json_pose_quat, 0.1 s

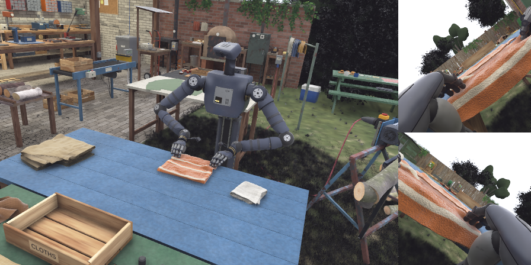R 474 -118 781, 65 18 -74, 71 19 67, 86, tips 15 -4 124, 21 97 125, 4 97 125, -12 97 122, -28 97 106. L 455 111 781, 66 -16 -74, -72 17 -67, 86, tips 15 4 124, 21 -97 125, 4 -98 126, -13 -97 122, -27 -97 106. Base. Camera 1919 585 1621, -86 -35 -38, -41 91 9
{"right": {"position": [0.474, -0.118, 0.781], "rotation": [0.219, 0.567, 0.740, 0.286], "gripper": 0.086, "thumb": [0.015, -0.004, 0.124], "index": [0.021, 0.097, 0.125], "middle": [0.004, 0.097, 0.125], "ring": [-0.012, 0.097, 0.122], "little": [-0.028, 0.097, 0.106]}, "left": {"position": [0.455, 0.111, 0.781], "rotation": [0.223, -0.579, 0.731, -0.285], "gripper": 0.086, "thumb": [0.015, 0.004, 0.124], "index": [0.021, -0.097, 0.125], "middle": [0.004, -0.098, 0.126], "ring": [-0.013, -0.097, 0.122], "little": [-0.027, -0.097, 0.106]}, "base": [0.000, 0.000, 0.000]}

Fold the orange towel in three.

{"right": {"position": [0.474, -0.118, 0.778], "rotation": [0.216, 0.568, 0.742, 0.283], "gripper": 0.077, "thumb": [0.015, 0.003, 0.124], "index": [0.021, 0.090, 0.125], "middle": [0.004, 0.091, 0.125], "ring": [-0.012, 0.092, 0.122], "little": [-0.027, 0.083, 0.109]}, "left": {"position": [0.455, 0.111, 0.779], "rotation": [0.221, -0.579, 0.732, -0.283], "gripper": 0.078, "thumb": [0.015, -0.001, 0.124], "index": [0.021, -0.089, 0.126], "middle": [0.004, -0.092, 0.126], "ring": [-0.013, -0.092, 0.122], "little": [-0.027, -0.093, 0.108]}}
